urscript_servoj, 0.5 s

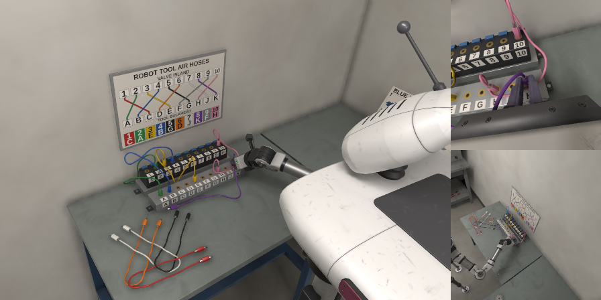R joints 69 72 -89 106 -135 51 36, 879 -105 75, 78 10 -62, 13 -99 0, 12. Torso joints 619. Base. Camera -142 542 1025, 69 -41 -60, -47 -88 6
servoj([1.2112, 1.2560, -1.5563, 1.8440, -2.3591, 0.8919, 0.6350])
rq_move(227)
set_torso([0.619])
set_base([0.000, 0.000, 0.0000])

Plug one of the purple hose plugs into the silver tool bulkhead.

servoj([1.2081, 1.2232, -1.5848, 1.8152, -2.3838, 0.8669, 0.6260])
rq_move(254)
set_torso([0.618])
set_base([0.000, 0.000, -0.0001])
